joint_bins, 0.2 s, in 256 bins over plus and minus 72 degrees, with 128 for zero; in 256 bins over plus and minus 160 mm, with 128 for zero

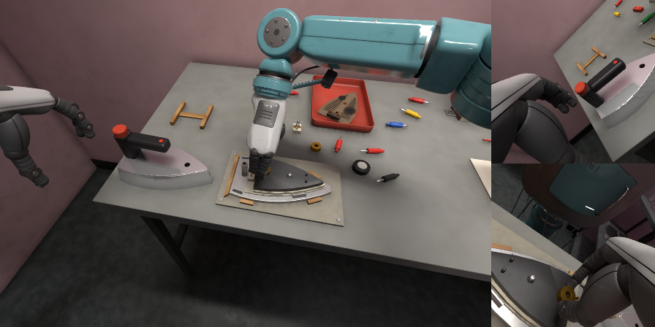R joints 111 21 -99 78 132 -89 -98, 487 -75 848, 1 -2 -100, -89 46 -1, 8, tips 13 30 124, 15 62 125, 6 44 71. L joints 98 71 -62 134 76 -81 46, 480 244 938, 0 0 -100, -96 29 0, 84, tips 15 3 124, 24 -96 125, 7 -97 125. Torso joints 156. Base. Camera 214 -8 1201, 63 -7 -77, -10 -99 0

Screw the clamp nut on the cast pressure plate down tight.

130 143 125 147 125 157 164 0 128 128 128 128 128 128 128 128 127 128 128 128 128 128 128 128 223 128 128 128 128 128 128 128 128 128 129 128 128 128
